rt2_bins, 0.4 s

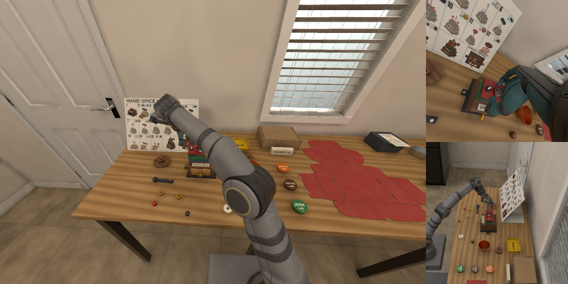R 489 309 189, -10 8 -99, 92 -37 -12, 16, tips 14 19 90, 14 60 91, 5 36 62. Base. Camera 26 165 571, 78 5 -63, 6 -100 0

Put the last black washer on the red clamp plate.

0 68 119 99 124 122 90 197 128 128 128 128 128 128 128 128 128 128 128 128
